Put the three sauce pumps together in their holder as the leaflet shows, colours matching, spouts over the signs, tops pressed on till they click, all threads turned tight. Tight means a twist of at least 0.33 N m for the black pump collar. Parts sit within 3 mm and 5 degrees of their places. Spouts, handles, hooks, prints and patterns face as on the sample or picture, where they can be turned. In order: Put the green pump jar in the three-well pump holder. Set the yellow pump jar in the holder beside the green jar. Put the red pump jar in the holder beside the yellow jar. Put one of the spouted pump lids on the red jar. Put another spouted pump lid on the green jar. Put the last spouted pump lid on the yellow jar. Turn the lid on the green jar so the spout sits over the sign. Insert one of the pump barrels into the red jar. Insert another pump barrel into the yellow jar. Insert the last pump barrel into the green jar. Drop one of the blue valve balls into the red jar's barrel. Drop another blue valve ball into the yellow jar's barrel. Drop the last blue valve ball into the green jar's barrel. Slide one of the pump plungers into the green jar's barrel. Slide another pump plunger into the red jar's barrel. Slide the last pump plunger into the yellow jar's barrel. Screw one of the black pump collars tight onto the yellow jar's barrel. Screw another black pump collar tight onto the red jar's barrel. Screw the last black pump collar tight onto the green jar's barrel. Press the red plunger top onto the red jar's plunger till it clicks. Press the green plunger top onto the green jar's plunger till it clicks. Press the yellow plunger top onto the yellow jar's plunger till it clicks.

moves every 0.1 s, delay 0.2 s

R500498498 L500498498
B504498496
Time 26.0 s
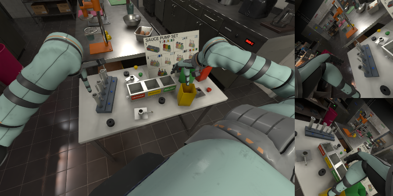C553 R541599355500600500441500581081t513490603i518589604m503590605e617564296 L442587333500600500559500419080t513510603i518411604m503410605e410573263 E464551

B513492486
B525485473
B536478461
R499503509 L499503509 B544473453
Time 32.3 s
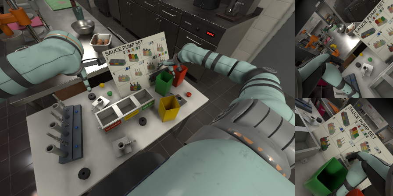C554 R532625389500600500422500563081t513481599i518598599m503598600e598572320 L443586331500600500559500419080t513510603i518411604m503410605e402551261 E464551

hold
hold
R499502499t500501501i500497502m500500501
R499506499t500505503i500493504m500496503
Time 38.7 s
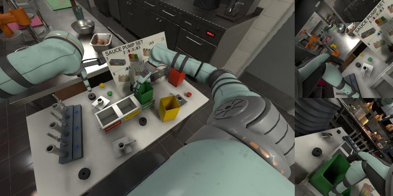C554 R499628360500600503418502443081t512489603i517584605m503583606e575583331 L444586331500600500559500419080t513510603i518411604m503410605e403551261 E464551

R500503498
hold
hold
R500499499
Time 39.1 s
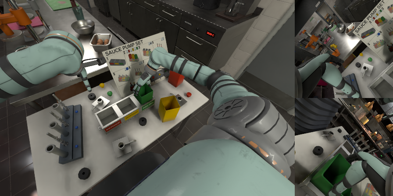C554 R499631360500600503418502443081t512489603i517584605m503583606e574585331 L443586331500600500559500419080t513510603i518411604m503410605e403551261 E464551

hold
Rt500516503i500492502m500492500
Rt500505502i500497501m500497500
Rt500499500i500501500m500501500
R500498498t500499499
R500496498t500499499i500501500m500502500
R500492499t500499499i500501500m500503500e498500501
R500487498t499495497i500505498m500508499e500498501
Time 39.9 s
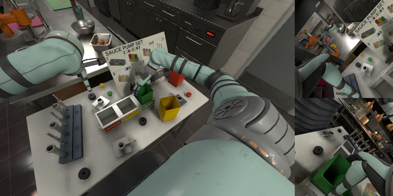C554 R499631360500600503418502443081t512487602i517587605m503584605e574585331 L443586332500600500559500419080t513510603i518411604m503410605e403551261 E464551

R504483496500501500500t498491495i500510494m500513495
R509479493500502500500t499494497i500509495
R519480488500505500500t500498499i500508495
R530483482499509500500i501505496
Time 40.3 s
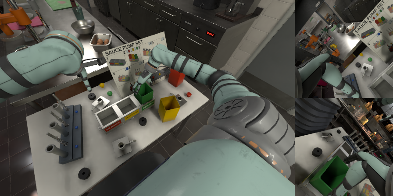C554 R500627359500600503418502443081t511483600i517590604m503591604e576584331 L444586331500600500559500419080t513510603i518411604m503410605e403551261 E464551

R539487476498512500500t502501500i501504497
R544491473498513500500t502500500
R544495473499512500500t500500499e545479466
R540499475499511500500t501500500
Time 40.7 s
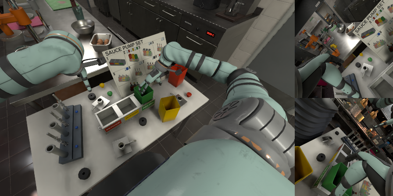C554 R512620352500600502411501454081t511481599i518595602m503598601e592576324 L444586331500600500559500419080t513510603i518411604m503410605e403551261 E464551

R533504479498509500500i500503497
R526508484498507500500i500503497
R517510489499504500500
R509510494500502499500
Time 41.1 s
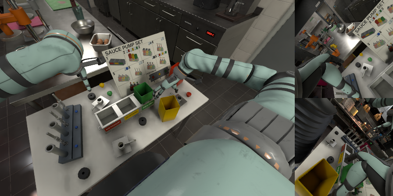C554 R529620342500600501405500470081t513481599i518595602m503598601e609567309 L443586332500600500558500419080t513510603i518411604m503410605e402551261 E464551

R503507497
R500503498
hold
R500499498
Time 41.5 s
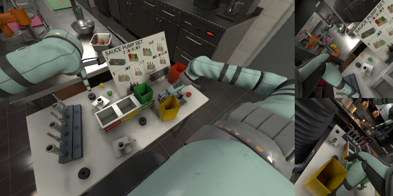C554 R534624339500600500403500474081t513481599i518595602m503598601e612568304 L443586332500600500559500419080t513510603i518411604m503410605e402551261 E464551

hold
hold
R500502499t500504502i500496502m500497502
R500506499t500506503i500490504m500495503
R500510499m500495503
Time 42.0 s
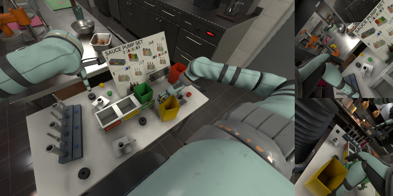C554 R534625339500600500403500474081t513481599i518595602m503598601e612569304 L443586332500600500559500419080t513510603i518411604m503410605e402551261 E464551

R500513499m500495503
R500512499t500504502i500496500m500495502
R500508499i500497500m500495502
R500505498t500504502i500497500m500495501
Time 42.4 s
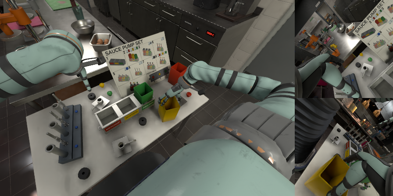C554 R534630339500600500403500474081t513487602i518585606m503592604e611572303 L443586332500600500559500419080t513510603i518411604m503410605e402551261 E464551

R500502498t500499499i500502500m500495500
Rm500496500
R500500499m500496499
Rm500495500
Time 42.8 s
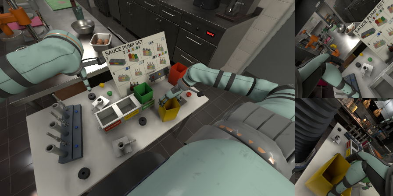C554 R534633339500600500403500474081t513485602i518586605m503586605e611574303 L443586332500600500559500419080t513510603i518411604m503410605e402551261 E464551

Rm500495500
Rt500511504i500496501m500499500
Rt500520506i500491502m500496500
Rt500528507i500485503m500493501
R500499498t500528506i499484503m500490501
R500495498t500526505
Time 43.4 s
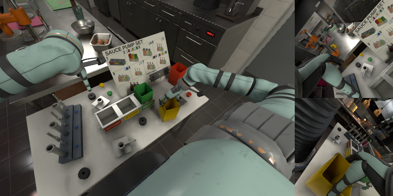C554 R534633339501600500403501474081t513486601i518586605m503584605e611574303 L443586332500600500559500419080t513510603i518411604m503410605e403551261 E464551

R500488499i499483503m500489500
R499476499t500523504
R499465498
R499454498500499500500
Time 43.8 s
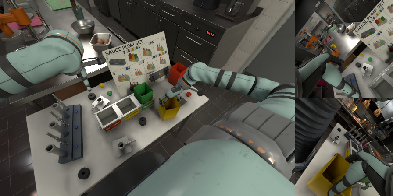C554 R534630339501600500403500474080t513491604i517585606m503584606e611572303 L443586332500600500559500419080t513510603i518411604m503410605e402551261 E464551

R497447498500498501500
R490447499501496501500
R483451499502495500500
R474459499502494500500
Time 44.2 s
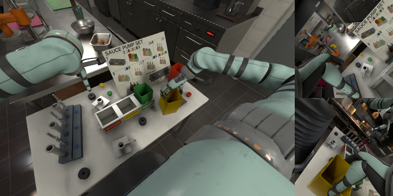C554 R534612339500600500404500473081t513490603i517584606m503583606e613560305 L443586331500600500559500419080t513510603i518411604m503410605e402551261 E464551

R465467499502493501500
R461476500502493501500e475486530
R458483500502493502500e472516533 Le502500501
R453490500502493502500e466534536
